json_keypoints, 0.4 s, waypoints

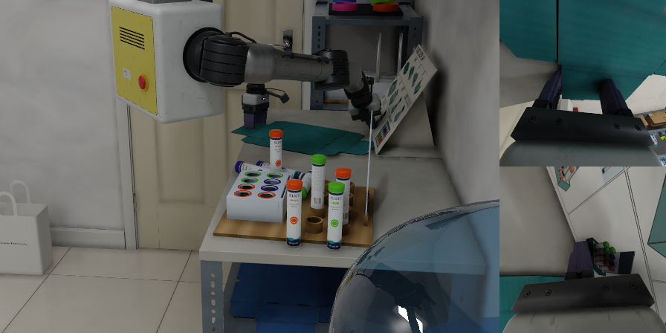R 745 46 896, 56 14 -82, 62 -73 30, 0. L 457 305 876, -7 -4 -100, -88 -47 8, 63. Base. Camera -741 -1607 1528, 49 80 -34, 85 -53 0
{"right": {"points": [678.4, 29.1, 993.7, 739.1, 53.1, 892.6, 751.4, 38.5, 898.5]}, "left": {"points": [465.5, 309.7, 995.1, 420.1, 285.2, 879.0, 493.5, 324.3, 872.0]}, "base": [0.0, 0.0, 0.000]}

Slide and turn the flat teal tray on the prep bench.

{"right": {"points": [686.0, 16.8, 989.7, 749.6, 39.4, 890.0, 761.8, 24.8, 896.5]}, "left": {"points": [456.6, 301.2, 989.5, 410.1, 276.6, 874.6, 479.5, 314.2, 865.9]}, "base": [0.0, -0.1, 0.000]}
